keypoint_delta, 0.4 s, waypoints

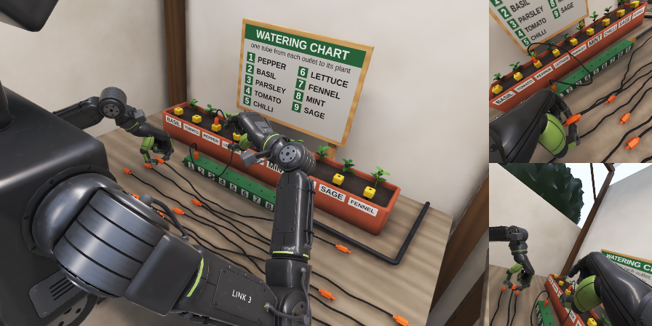R -5 410 732, -52 64 56, -25 -74 63, 22, tips 15 21 125, 15 73 126, 7 43 74, -10 40 66, -21 39 60. L -206 567 815, 12 96 -24, -71 -9 -70, 3, tips 19 -31 108, 19 -53 109, 7 -45 63, -10 -43 56, -22 -42 51. Base. Camera 664, 4 56 83, 100 -8 0

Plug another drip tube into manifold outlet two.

R497501499t500500500i500500500m500500500r500500500l500500500 L574448489507472444508471426t500495495i503512492m500500500r500501500l500500500 B500500500
